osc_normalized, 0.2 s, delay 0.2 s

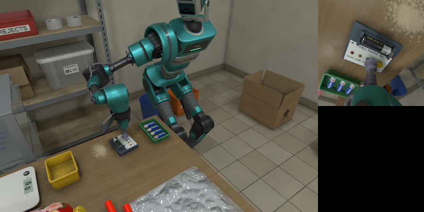R 323 -487 29, 1 0 -100, -70 -71 -1, 40. Camera 937 -683 579, -72 41 -55, 52 85 -4

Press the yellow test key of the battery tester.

[-0.009, 0.001, -0.057, 0.000, 0.000, 0.000, -1.00]
